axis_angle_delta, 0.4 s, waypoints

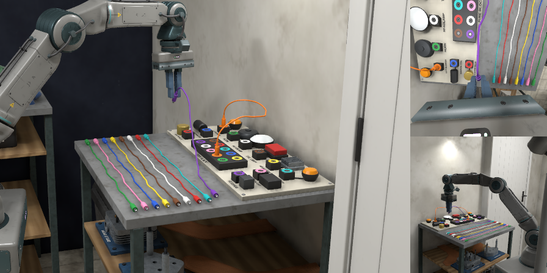R 591 296 146, 3 -7 -100, -94 -34 -1, 10. Base. Camera 314 -1588 606, 18 94 -29, 98 -19 2

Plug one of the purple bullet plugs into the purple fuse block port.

position: 2.5 -7.5 -1.7; rotation: -0.65 -0.40 0.65 38.9; gripper: 0.0
base: 0.0 0.0 0.0
